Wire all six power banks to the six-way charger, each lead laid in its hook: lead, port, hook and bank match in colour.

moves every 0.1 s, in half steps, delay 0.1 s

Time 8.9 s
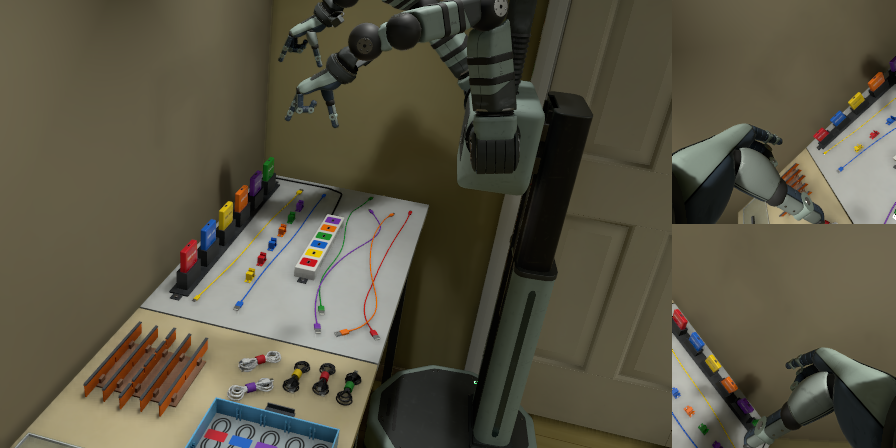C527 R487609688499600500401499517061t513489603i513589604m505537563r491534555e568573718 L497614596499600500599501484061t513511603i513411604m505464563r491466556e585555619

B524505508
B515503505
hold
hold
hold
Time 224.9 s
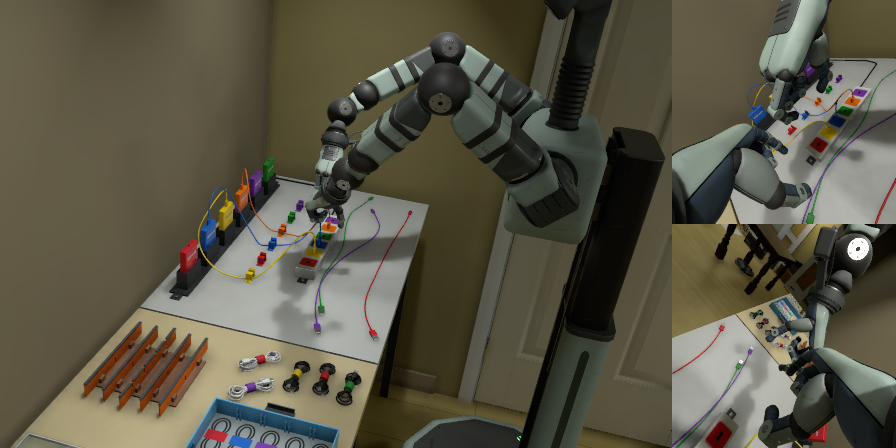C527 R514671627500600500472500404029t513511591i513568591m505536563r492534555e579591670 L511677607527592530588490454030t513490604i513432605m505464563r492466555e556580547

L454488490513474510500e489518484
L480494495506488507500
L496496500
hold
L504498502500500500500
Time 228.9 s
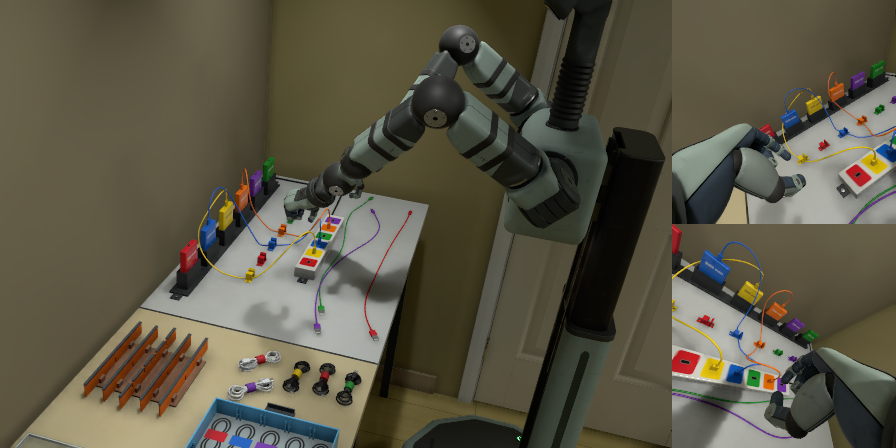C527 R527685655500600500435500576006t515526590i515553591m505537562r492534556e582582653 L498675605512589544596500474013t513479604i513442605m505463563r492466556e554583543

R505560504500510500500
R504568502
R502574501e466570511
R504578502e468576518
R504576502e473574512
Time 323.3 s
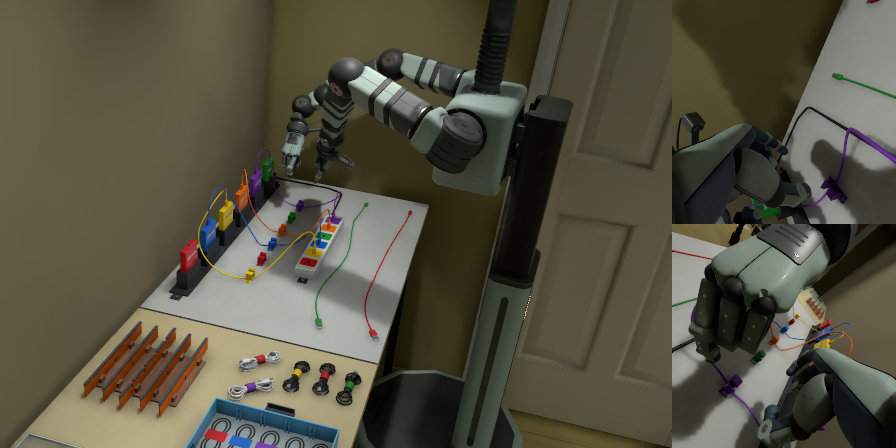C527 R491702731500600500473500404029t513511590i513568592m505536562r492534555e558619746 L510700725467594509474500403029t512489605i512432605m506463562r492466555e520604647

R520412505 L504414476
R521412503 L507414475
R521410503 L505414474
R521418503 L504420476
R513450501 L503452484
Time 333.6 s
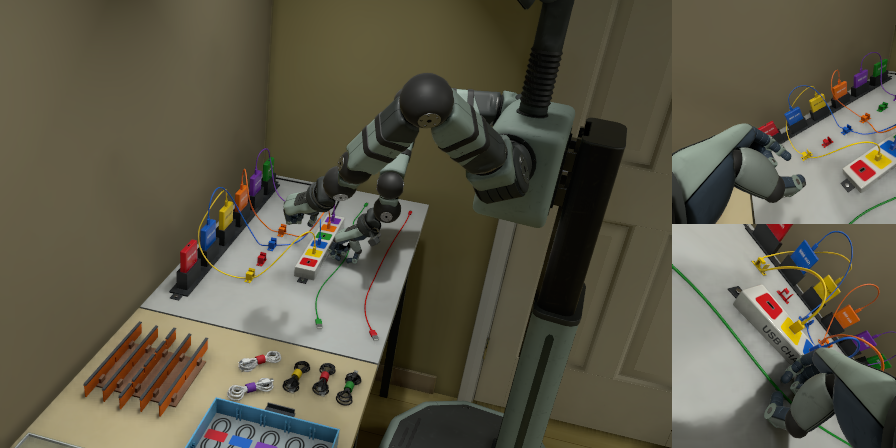C527 R529731652501600500407501536007t515526591i515553592m505537562r492534556e563628678 L498676601511589544597500475013t512479604i513443605m506463562r492466555e548581537

hold
hold
Rt500502500i500499501
Rt500505500i500496501
hold
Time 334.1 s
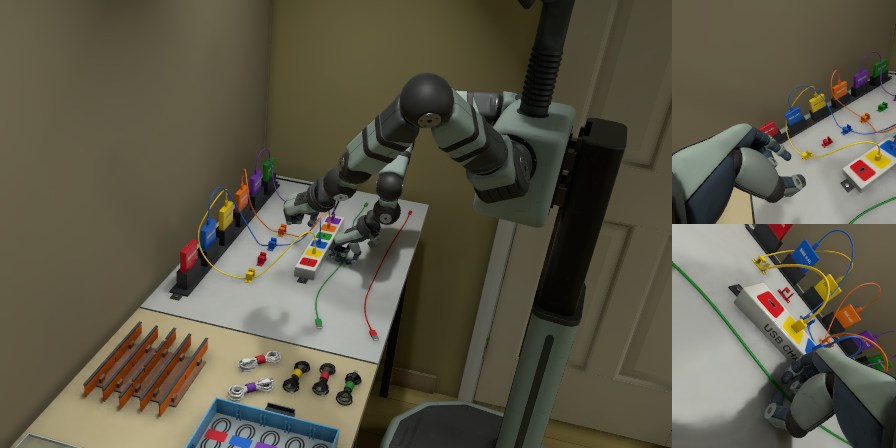C527 R528732652500600500407500536005t515527590i515552591m505537562r492534556e564629679 L498676601511589544597500475013t512479604i513443605m506463562r492466555e547581537

Ri500496501
Rt500502500i500496501
Rt500502500i500496501
Rt500503500i501496500
Rt500504500i501496500
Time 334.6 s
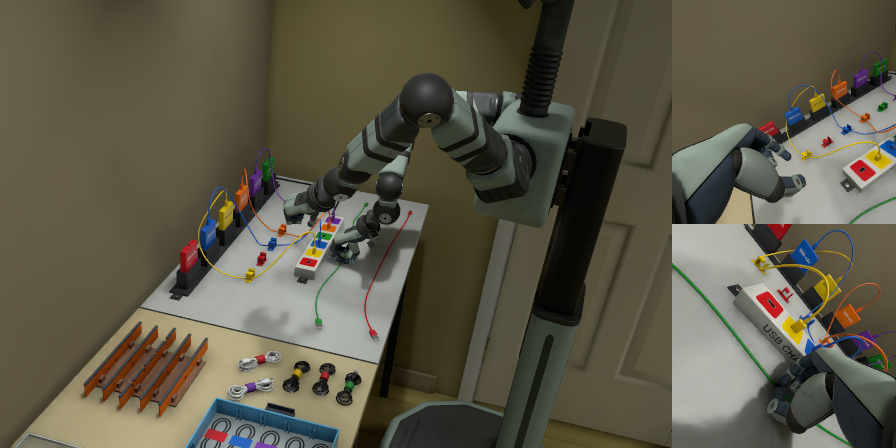C527 R528732652500600500407500536000t515532590i516546591m505537562r492534556e564629679 L498676601511589544597500475013t512479604i513443605m506463562r492466555e547581537

Rt500504500i500496500
Rt500504500i500496500
Rt500500499i500499500
Rt501503498i501497498r500500499
Rt501506497i501495497m500500498r500500497
Rt501508496i501493496m500500497
R506494501
R506482501m500500497r500500498
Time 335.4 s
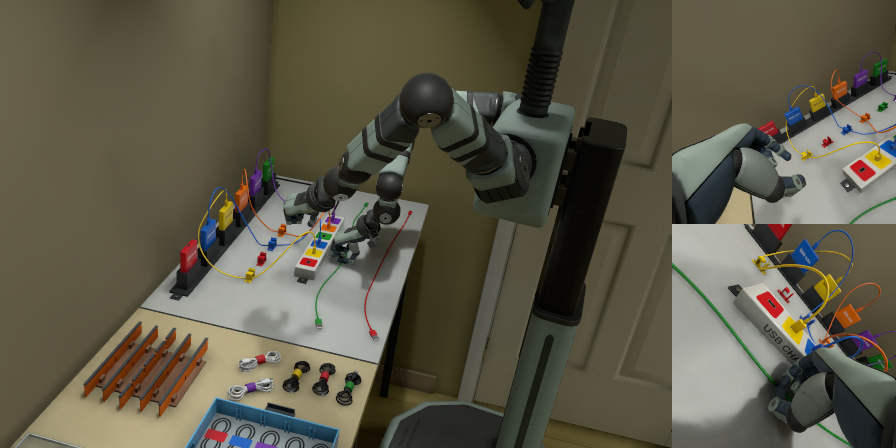C527 R528732652500600500407500536000t515533591i516544591m505537560r492534553e564629679 L498676601511589544597500475013t512479604i513443605m506463562r492466555e547581537

R502462501t501507496r500500498
R502446501m500500497r500500498
R502436501502494501500r500500498
R502430501502488501500m500500497r500500498
R502430501504480502500r500501498
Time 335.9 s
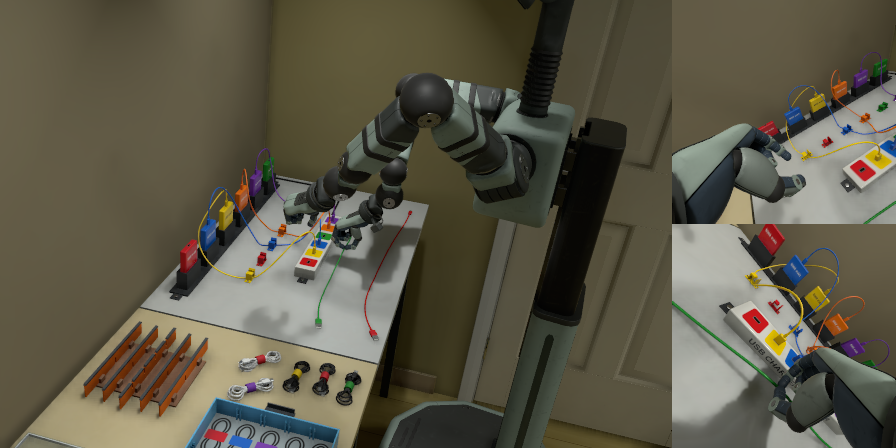C527 R528719652500600501406500533000t515533591i516544592m506537556r492534550e564620681 L498676601511589544597500475013t512479604i513443605m506463562r492466555e548581537

R502432501505472504500m500500498r500501498
R502432501505466504500m500501498e521444536
R500432500505464502500r500501498e526446540
R500432500505464502500
R502432501505464502500r500501499
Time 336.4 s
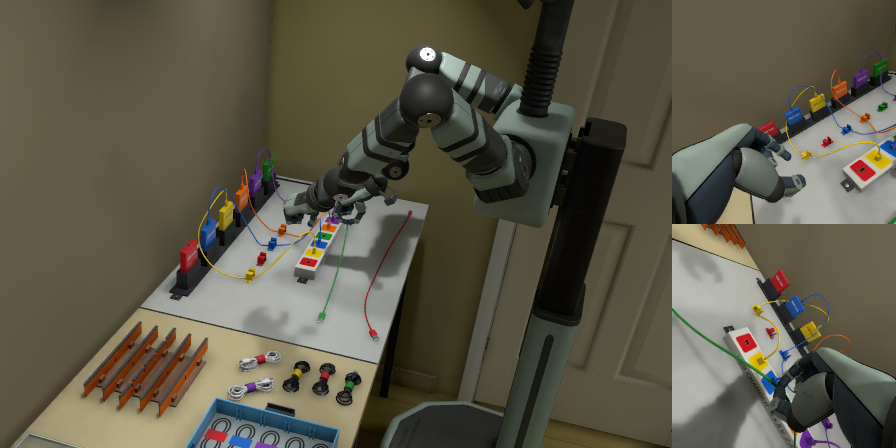C527 R528701652497600505400496505000t515533591i516544592m506538553r491535547e569603688 L498676601511589544597500475013t512479604i513443605m506463562r492466555e548581537

R502432501507462503500
R502434501506462505500
R500434500505464504500
R500432500505464502500
R502432501505464502500
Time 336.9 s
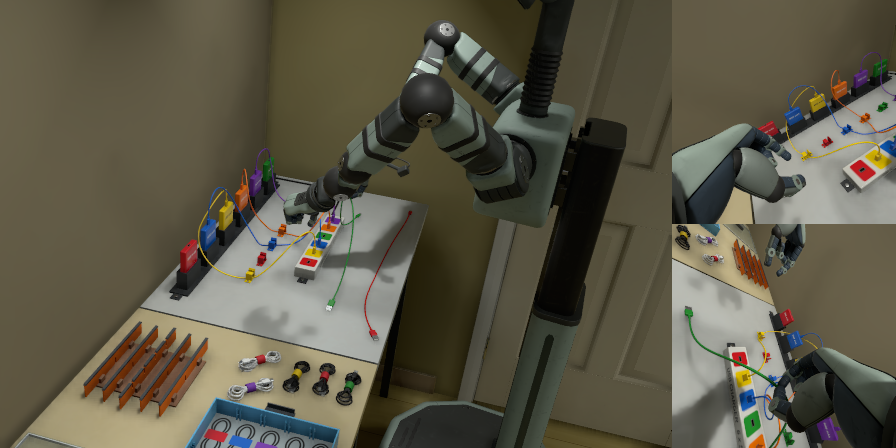C527 R527682652491599509405494470000t515533591i516544592m506538553r491536547e580589699 L498676601511589544597500475013t512479604i513443605m506463562r492466555e548581537

R502432501505464502500e543476537
R502432501507464503500
R501432503506464505500
R501430503505464504500
R499428502505466502500
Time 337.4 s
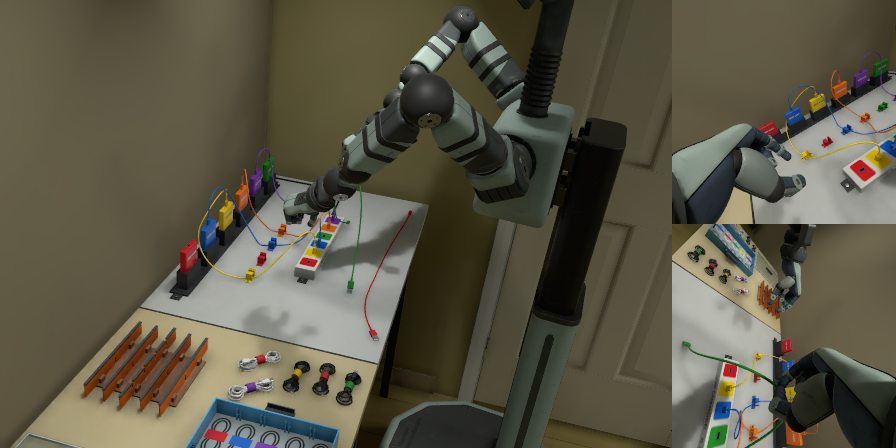C527 R527664652484598511421494439000t515533591i516544592m506538553r491536547e592581707 L498676601511589544597500475013t512479604i513443605m506463562r492466555e548581537

R499424502507468503500
R501422503506470505500
R499416502506472505500
R499414502506474505500
R499412502506474505500e522484499
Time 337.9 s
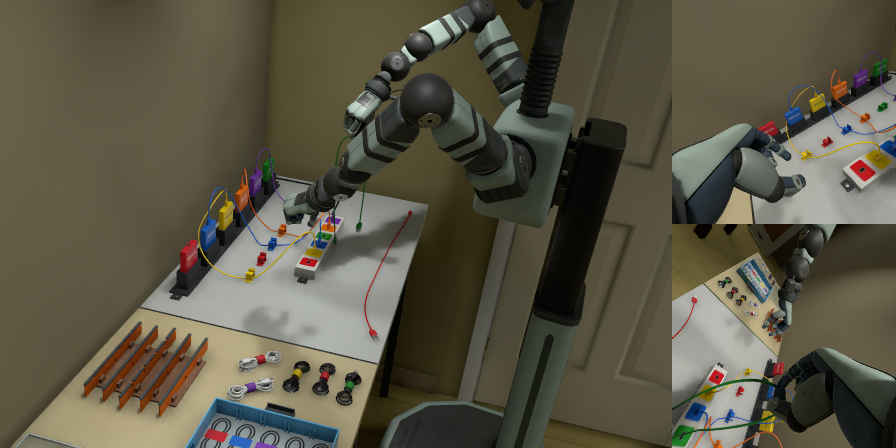C527 R526642652477597511442496419000t515533591i516544592m506538553r491536547e602574709 L498676601511589544597500475013t512479604i513443605m506463562r492466555e548581537

R499412502505474504500
R498412504505474504500
R499412502506472505500
R499412502506472505500
R501418503506476505500
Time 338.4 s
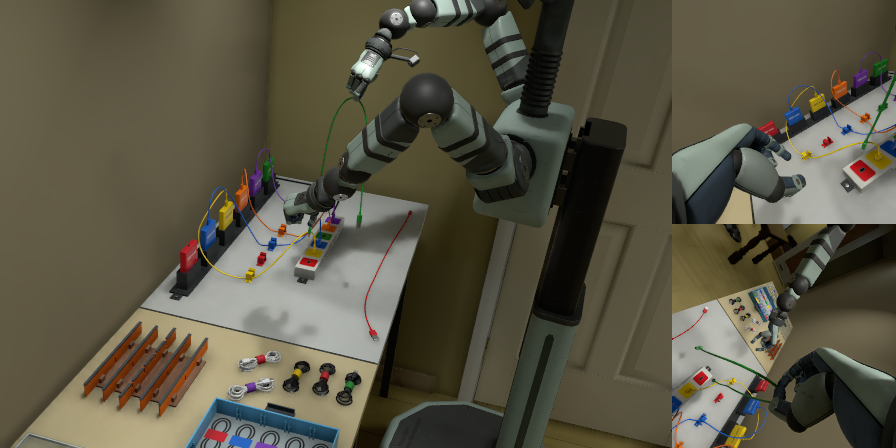C527 R524618653470595510465499406000t515533591i516544592m506538553r491536547e608569706 L498676601511589544597500475013t512479604i513443605m506463562r492466555e548581537

R501450503503486503500
hold
R503500503500500500500
R504500502
hold
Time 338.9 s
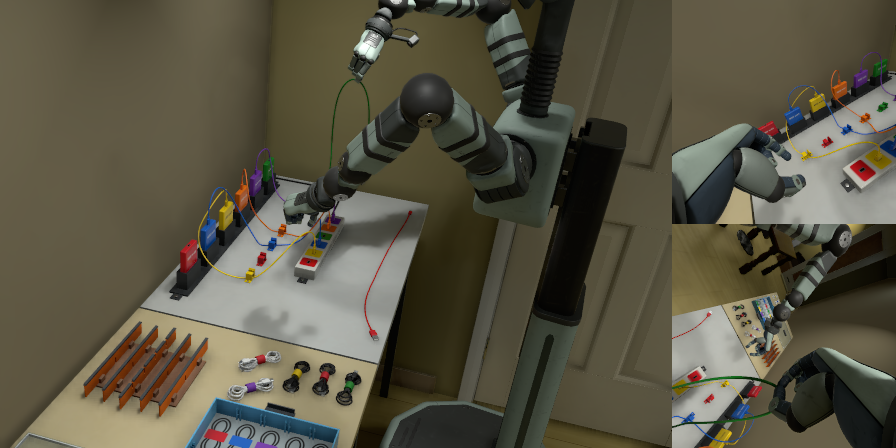C527 R524609653467594509474500404000t515533591i516544592m506538553r491536547e609567703 L498676601511589544597500475013t512479604i513443605m506463562r492466555e548581537

hold
hold
hold
hold
hold
